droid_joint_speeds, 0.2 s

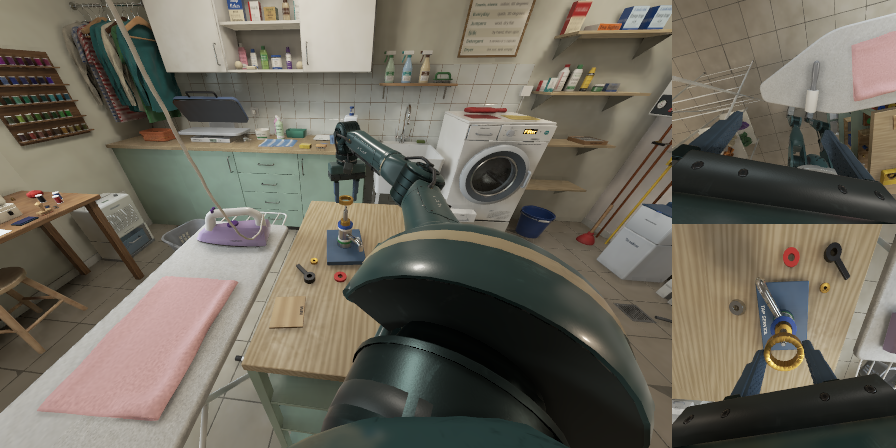R joints 77 73 -59 47 -106 101 -163, 409 -677 220, 0 0 -100, 71 70 0, 51. L joints -24 137 37 88 132 -94 25, 436 321 428, 0 0 -100, 0 -100 0, 110. Torso joints 476. Base. Head -58 33. Camera 76 -76 564, 44 -71 -55, -85 -53 0

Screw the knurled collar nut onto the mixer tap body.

[-0.13, 0.02, -0.01, 0.01, 0.08, -0.12, 0.01, 0.63, 0.00, 0.00, 0.00, 0.00, 0.00, 0.00, 0.00, 0.00, 0.000, 0.000, 0.000, 0.00, 0.00, 0.00]
